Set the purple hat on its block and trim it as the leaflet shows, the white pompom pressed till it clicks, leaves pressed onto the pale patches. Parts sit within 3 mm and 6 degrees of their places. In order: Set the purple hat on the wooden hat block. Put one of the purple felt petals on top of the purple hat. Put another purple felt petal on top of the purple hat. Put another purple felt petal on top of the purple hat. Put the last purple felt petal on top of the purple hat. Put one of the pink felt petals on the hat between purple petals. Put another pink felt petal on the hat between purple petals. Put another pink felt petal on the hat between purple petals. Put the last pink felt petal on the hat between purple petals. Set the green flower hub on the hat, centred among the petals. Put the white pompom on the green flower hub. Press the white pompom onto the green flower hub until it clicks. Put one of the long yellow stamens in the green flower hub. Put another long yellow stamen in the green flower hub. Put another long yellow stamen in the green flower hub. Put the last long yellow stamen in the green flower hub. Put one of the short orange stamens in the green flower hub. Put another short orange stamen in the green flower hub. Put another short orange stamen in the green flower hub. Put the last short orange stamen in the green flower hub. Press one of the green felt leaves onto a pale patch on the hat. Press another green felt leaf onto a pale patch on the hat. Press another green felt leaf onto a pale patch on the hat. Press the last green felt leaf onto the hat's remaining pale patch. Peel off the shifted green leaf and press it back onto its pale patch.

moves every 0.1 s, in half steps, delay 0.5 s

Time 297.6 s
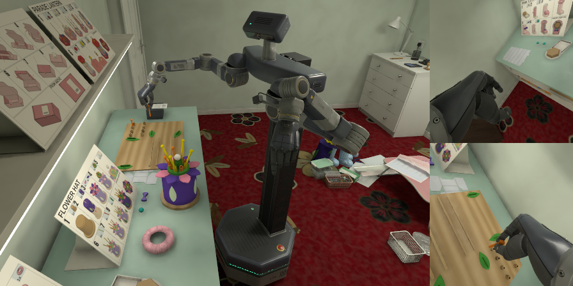C531 R408667622505600505421507439000t515535624i517552626m507544565r490541558l479541552e491617677 L547625424500600500531500595026t515482625i515425626m506456574r490460566l478461560e618622458

R554460381503466498500e440504435
R555464383503466498500e440496422
R555468383503468498500e446484413
R554466381502468499500e452476404
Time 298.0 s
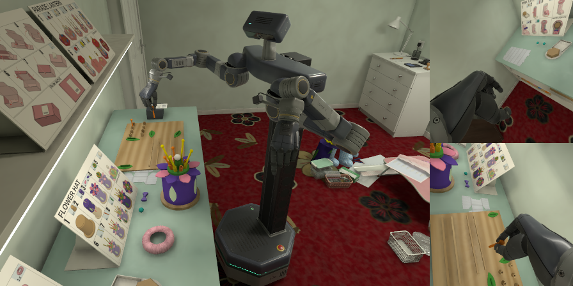C531 R420657596506599509440511421000t515535624i517552626m507544564r490542558l479541552e482610670 L547625424500600500531500595026t515482625i515425626m506456574r490460566l478461560e618621458

R557468381502466499500e458480399
R557472381504466499500e464482387
R556474380504468499500e474484380
R556478380503468500500e485486375
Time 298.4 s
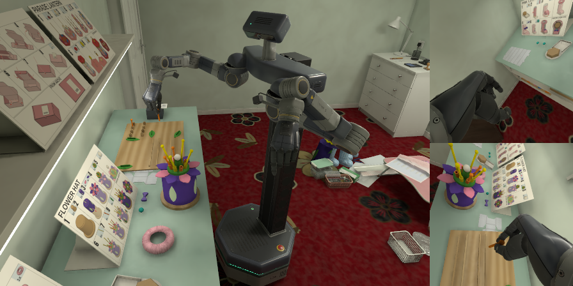C531 R433648565506599514466515407000t515535624i517552626m507544564r490542558l479541552e467606651 L547625424500600500531500595026t515482625i515425626m506456574r490460566l478461560e618622458

R557482381503468500500e495492372
R557486381503466500500e508496365
R557494381503466500500e521500360
R557502381501468502500e535506362
